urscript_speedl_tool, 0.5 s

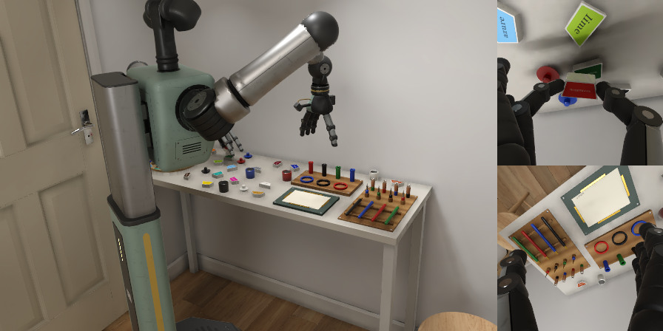R 211 526 1523, 0 100 0, -48 0 88, 126, tips 0 -75 145, 23 74 147, 0 74 147, -23 74 147. L -142 729 2026, 20 98 9, -55 4 84, 35, tips 0 27 145, 23 -83 142, 0 -25 147, -23 -88 140. Base. Camera 797, -2 38 93, 100 6 0

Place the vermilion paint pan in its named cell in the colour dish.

speedl(in_tool([0.000, 0.000, 0.000, 0.00, 0.00, 0.00]), a=5) # right
rq_move(0) # right
set_thumb([0.000, 0.000, 0.000]) # right
set_index([0.000, 0.000, 0.000]) # right
set_middle([0.000, 0.000, 0.000]) # right
set_ring([0.000, 0.000, 0.000]) # right
speedl(in_tool([0.177, 0.206, -0.030, 0.03, 0.02, 0.17]), a=5) # left
rq_move(214) # left
set_thumb([0.000, 0.000, 0.000]) # left
set_index([0.000, 0.000, 0.000]) # left
set_middle([0.000, 0.001, -0.002]) # left
set_ring([0.000, 0.014, 0.010]) # left
set_base([0.000, 0.000, 0.000])
